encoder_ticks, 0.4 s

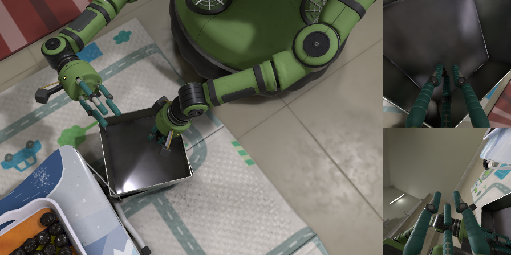R joints 5 31 20 84 127 -69 130, 519 -321 339, 63 75 21, 71 -45 -55, 29. L joints 65 -19 -101 45 -109 44 94, 489 -240 104, 22 -41 -88, 34 -82 47, 23. Torso joints 63. Camera 720 -103 1009, -29 -5 -96, -18 98 1
2104,2404,2280,2999,3491,1259,3526,29,2790,1834,897,2562,802,2552,3122,23,63

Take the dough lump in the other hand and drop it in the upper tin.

2104,2404,2280,2998,3491,1259,3526,29,2804,1843,900,2588,800,2563,3138,30,63
